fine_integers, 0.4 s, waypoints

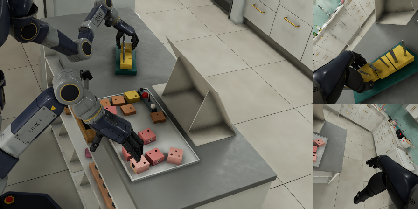R 468 -362 361, 0 0 -100, 100 0 0, 96, tips 15 -12 123, 21 106 124, 4 106 125, -13 107 122, -28 104 102. L 452 636 69, 1 -1 -100, -100 -4 -1, 47, tips 16 -16 124, 21 -78 125, 4 -78 125, -13 -77 122, -27 -74 109. Base. Camera 505 -1142 1151, 6 78 -63, 100 0 9
46831,-36232,36137,-22198,-22200,10,9600,1495,-1202,12307,2111,10563,12424,395,10632,12533,-1254,10667,12163,-2814,10435,10223,45159,63568,6852,22683,-21728,170,4711,1554,-1572,12424,2096,-7772,12536,407,-7794,12505,-1260,-7747,12192,-2741,-7405,10927,0,0,0

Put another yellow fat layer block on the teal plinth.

46811,-36217,36146,-22202,-22203,-4,9600,1492,-1200,12307,2112,10562,12425,393,10631,12533,-1256,10666,12164,-2815,10434,10224,45083,63516,4838,22778,-21620,105,3198,1555,-3410,12121,2026,-6753,12434,467,-7282,12408,-1268,-7473,12130,-2735,-7391,10927,-22,4,0
